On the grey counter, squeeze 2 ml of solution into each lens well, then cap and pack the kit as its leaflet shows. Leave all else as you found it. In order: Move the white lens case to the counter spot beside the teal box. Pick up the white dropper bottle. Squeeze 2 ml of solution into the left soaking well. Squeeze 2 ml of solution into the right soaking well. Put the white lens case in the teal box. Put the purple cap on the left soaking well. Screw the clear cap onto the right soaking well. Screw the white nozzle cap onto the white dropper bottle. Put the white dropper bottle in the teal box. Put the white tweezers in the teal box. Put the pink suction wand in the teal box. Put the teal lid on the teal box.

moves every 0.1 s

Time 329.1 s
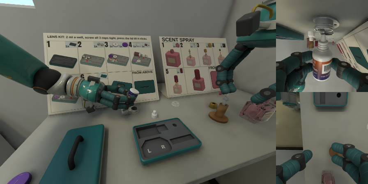C526 R559521295500600500472500596032t500475645i512524647m488524647e627444271 L494538318596527511489500599026t500522645i512479646m488479646e411463275 E486526

hold
hold
hold
hold
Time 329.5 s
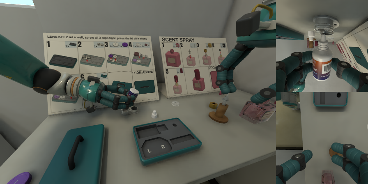C526 R559521295500600500472500596032t500475645i512524647m488524647e627444271 L494538318596527511489500599026t500522645i512479646m488479646e411463275 E486526

hold
hold
hold
hold
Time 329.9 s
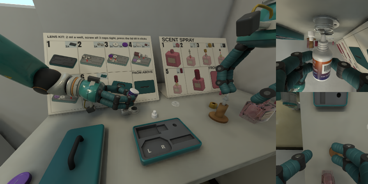C526 R559521295500600500472500596032t500475645i512524647m488524647e627444271 L494538318596527511489500599026t500522645i512479646m488479646e411463275 E486526

hold
hold
hold
hold
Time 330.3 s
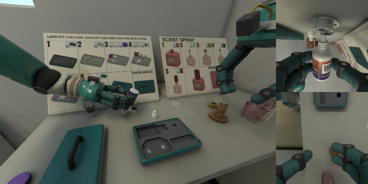C526 R559521295500600500472500596032t500475645i512524647m488524647e627444271 L494538318596527511489500599026t500522645i512479646m488479646e411463275 E486526

hold
hold
hold
hold
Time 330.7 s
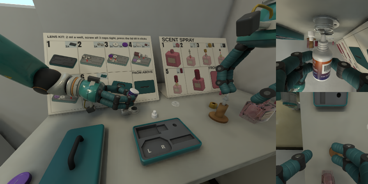C526 R559521295500600500472500596032t500475645i512524647m488524647e627444271 L494538318596527511489500599026t500522645i512479646m488479646e411463275 E486526

hold
hold
hold
hold
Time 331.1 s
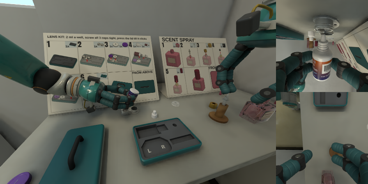C526 R559521295500600500472500596032t500475645i512524647m488524647e627444271 L494538318596527511489500599026t500522645i512479646m488479646e411463275 E486526

hold
hold
hold
hold
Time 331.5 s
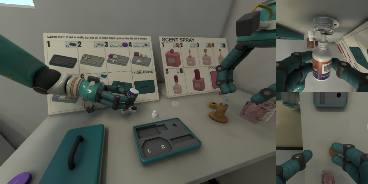C526 R559521295500600500472500596032t500475645i512524647m488524647e627444271 L494538318596527511489500599026t500522645i512479646m488479646e411463275 E486526

hold
hold
hold
hold
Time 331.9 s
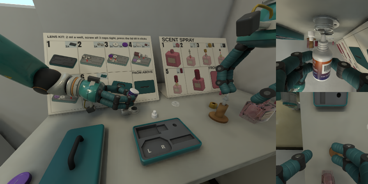C526 R559521295500600500472500596032t500475645i512524647m488524647e627444271 L494538318596527511489500599026t500522645i512479646m488479646e411463275 E486526

hold
hold
hold
hold
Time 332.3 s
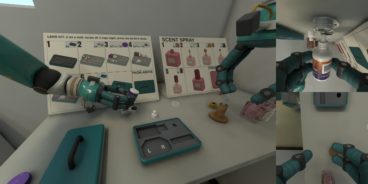C526 R559521295500600500472500596032t500475645i512524647m488524647e627444271 L494538318596527511489500599026t500522645i512479646m488479646e411463275 E486526

hold
hold
hold
hold
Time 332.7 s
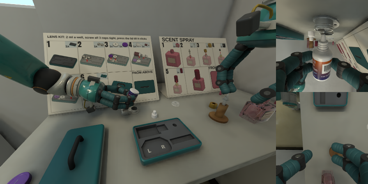C526 R559521295500600500472500596032t500475645i512524647m488524647e627444271 L494538318596527511489500599026t500522645i512479646m488479646e411463275 E486526

hold
hold
hold
hold
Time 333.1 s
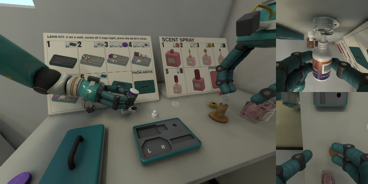C526 R559521295500600500472500596032t500475645i512524647m488524647e627444271 L494538318596527511489500599026t500522645i512479646m488479646e411463275 E486526

hold
hold
hold
hold
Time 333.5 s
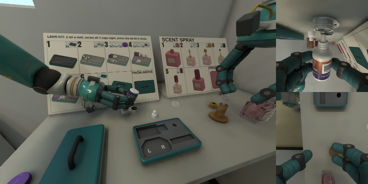C526 R559521295500600500472500596032t500475645i512524647m488524647e627444271 L494538318596527511489500599026t500522645i512479646m488479646e411463275 E486526

hold
hold
hold
hold
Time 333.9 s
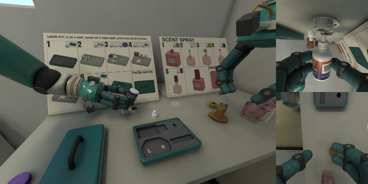C526 R559521295500600500472500596032t500475645i512524647m488524647e627444271 L494538318596527511489500599026t500522645i512479646m488479646e411463275 E486526

hold
hold
hold
hold
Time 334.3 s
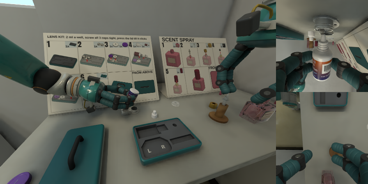C526 R559521295500600500472500596032t500475645i512524647m488524647e627444271 L494538318596527511489500599026t500522645i512479646m488479646e411463275 E486526

hold
hold
hold
hold
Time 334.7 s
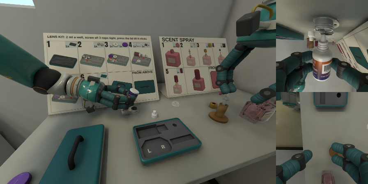C526 R559521295500600500472500596032t500475645i512524647m488524647e627444271 L494538318596527511489500599026t500522645i512479646m488479646e411463275 E486526

hold
hold
hold
hold
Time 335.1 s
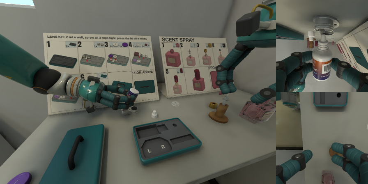C526 R559521295500600500472500596032t500475645i512524647m488524647e627444271 L494538318596527511489500599026t500522645i512479646m488479646e411463275 E486526

hold
hold
hold
hold
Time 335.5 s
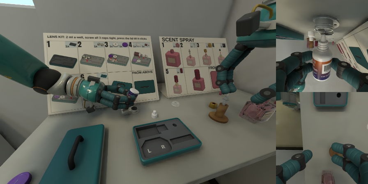C526 R559521295500600500472500596032t500475645i512524647m488524647e627444271 L494538318596527511489500599026t500522645i512479646m488479646e411463275 E486526

hold
hold
hold
hold
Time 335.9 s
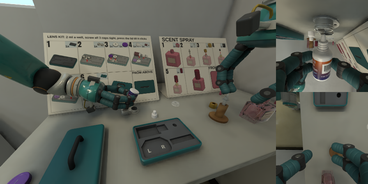C526 R559521295500600500472500596032t500475645i512524647m488524647e627444271 L494538318596527511489500599026t500522645i512479646m488479646e411463275 E486526

hold
hold
hold
hold
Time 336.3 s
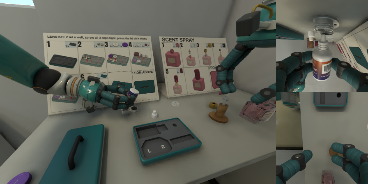C526 R559521295500600500472500596032t500475645i512524647m488524647e627444271 L494538318596527511489500599026t500522645i512479646m488479646e411463275 E486526

hold
hold
hold
hold
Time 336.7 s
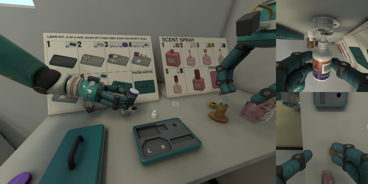C526 R559521295500600500472500596032t500475645i512524647m488524647e627444271 L494538318596527511489500599026t500522645i512479646m488479646e411463275 E486526

hold
hold
hold
hold
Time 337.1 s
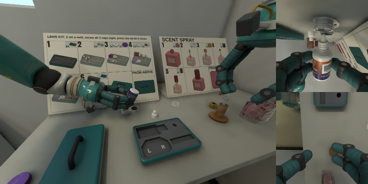C526 R559521295500600500472500596032t500475645i512524647m488524647e627444271 L494538318596527511489500599026t500522645i512479646m488479646e411463275 E486526

hold
hold
hold
hold
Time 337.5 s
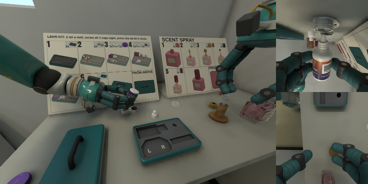C526 R559521295500600500472500596032t500475645i512524647m488524647e627444271 L494538318596527511489500599026t500522645i512479646m488479646e411463275 E486526

hold
hold
hold
hold
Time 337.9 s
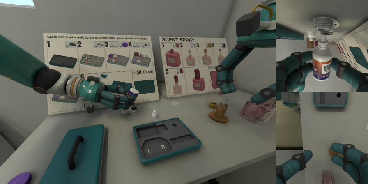C526 R559521295500600500472500596032t500475645i512524647m488524647e627444271 L494538318596527511489500599026t500522645i512479646m488479646e411463275 E486526

hold
hold
hold
hold
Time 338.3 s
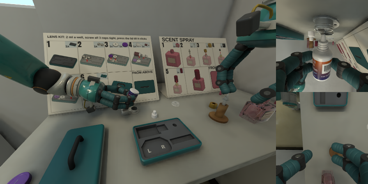C526 R559521295500600500472500596032t500475645i512524647m488524647e627444271 L494538318596527511489500599026t500522645i512479646m488479646e411463275 E486526

hold
hold
hold
hold
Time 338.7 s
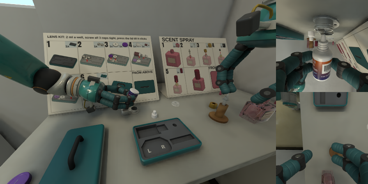C526 R559521295500600500472500596032t500475645i512524647m488524647e627444271 L494538318596527511489500599026t500522645i512479646m488479646e411463275 E486526

hold
hold
hold
hold
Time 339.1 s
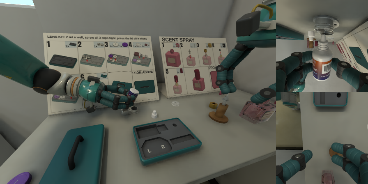C526 R559521295500600500472500596032t500475645i512524647m488524647e627444271 L494538318596527511489500599026t500522645i512479646m488479646e411463275 E486526

hold
hold
hold
hold
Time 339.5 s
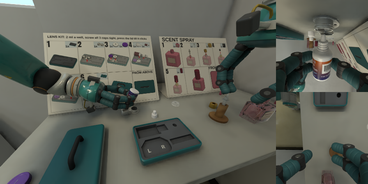C526 R559521295500600500472500596032t500475645i512524647m488524647e627444271 L494538318596527511489500599026t500522645i512479646m488479646e411463275 E486526

hold
hold
hold
hold
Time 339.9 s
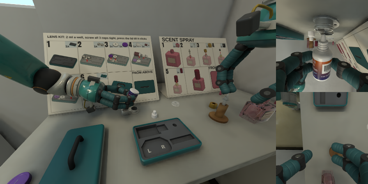C526 R559521295500600500472500596032t500475645i512524647m488524647e627444271 L494538318596527511489500599026t500522645i512479646m488479646e411463275 E486526

hold
hold
hold
hold
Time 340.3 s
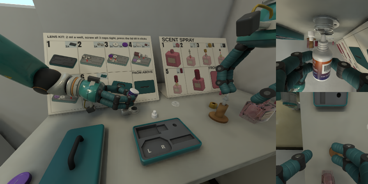C526 R559521295500600500472500596032t500475645i512524647m488524647e627444271 L494538318596527511489500599026t500522645i512479646m488479646e411463275 E486526

hold
hold
hold
hold
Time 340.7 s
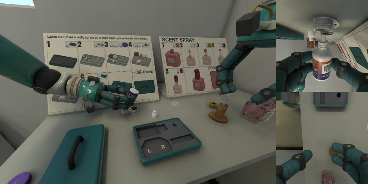C526 R559521295500600500472500596032t500475645i512524647m488524647e627444271 L494538318596527511489500599026t500522645i512479646m488479646e411463275 E486526

hold
hold
hold
hold
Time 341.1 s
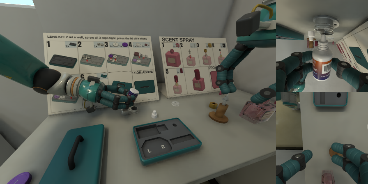C526 R559521295500600500472500596032t500475645i512524647m488524647e627444271 L494538318596527511489500599026t500522645i512479646m488479646e411463275 E486526

hold
hold
hold
hold
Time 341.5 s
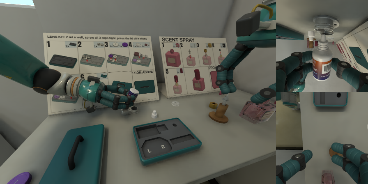C526 R559521295500600500472500596032t500475645i512524647m488524647e627444271 L494538318596527511489500599026t500522645i512479646m488479646e411463275 E486526

hold
hold
hold
hold
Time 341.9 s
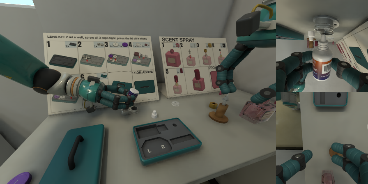C526 R559521295500600500472500596032t500475645i512524647m488524647e627444271 L494538318596527511489500599026t500522645i512479646m488479646e411463275 E486526

hold
hold
Li500509497m500510497
hold
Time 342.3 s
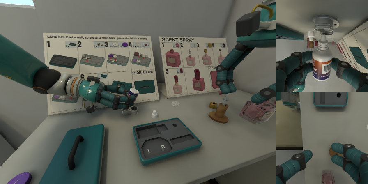C526 R559521295500600500472500596032t500475645i512524647m488524647e627444271 L494538318596527511489500599026t500522645i512479646m488479646e411463275 E486526

hold
hold
hold
hold
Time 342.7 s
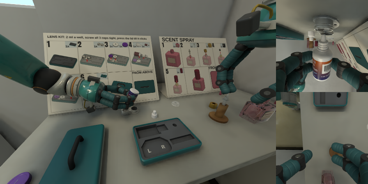C526 R559521295500600500472500596032t500475645i512524647m488524647e627444271 L494538318596527511489500599026t500522645i512479646m488479646e411463275 E486526

hold
hold
hold
hold
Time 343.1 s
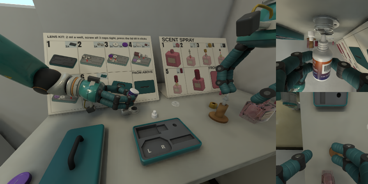C526 R559521295500600500472500596032t500475645i512524647m488524647e627444271 L494538318596527511489500599026t500522645i512479646m488479646e411463275 E486526

hold
hold
hold
hold
